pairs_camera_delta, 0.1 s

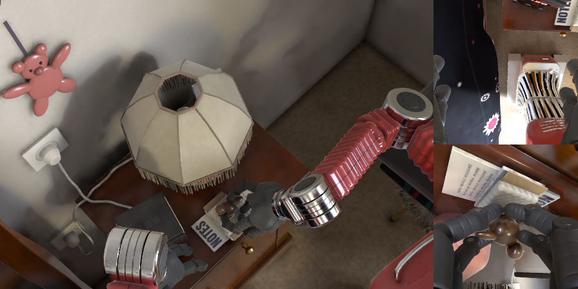R 40 139 1268, -57 17 81, -26 89 -37, 1, tips 18 -10 143, 18 7 142, -18 21 146, -18 -22 146. L -91 242 1030, 7 40 91, 72 -65 23, 126, tips 18 74 147, 18 -74 147, -18 -74 147, -18 74 147. Camera 1941, -6 -40 -91

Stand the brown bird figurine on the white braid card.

R: position x=+0 y=+2 z=+5 rotation rx=-0.1 ry=-0.2 rz=+0.0 grip=-1 thumb thumb_x=+0 thumb_y=+0 thumb_z=+0 index index_x=+0 index_y=-1 index_z=-1 middle middle_x=+0 middle_y=-16 middle_z=-6 ring ring_x=+0 ring_y=+17 ring_z=-6 | L: position x=+0 y=+0 z=+0 rotation rx=+0.0 ry=+0.0 rz=+0.0
